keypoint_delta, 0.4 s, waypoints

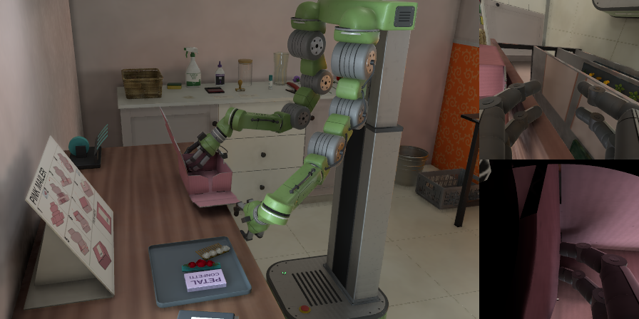R -187 639 1587, -72 68 -15, 26 7 -96, 3, tips 19 -13 144, 18 6 140, -18 4 143, -18 -15 144. L 28 701 1272, -31 57 76, 28 82 -50, 43, tips 19 30 147, 18 -30 146, -18 -30 147, -18 30 147. Base. Camera 1475, 1 36 93, 100 -2 0

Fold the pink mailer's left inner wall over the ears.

R500500500501500496499499504t500519491i500474481m499469478r500535479 L490444511498496503512503503t500500500i500500500m500500500r500500500 B500500500
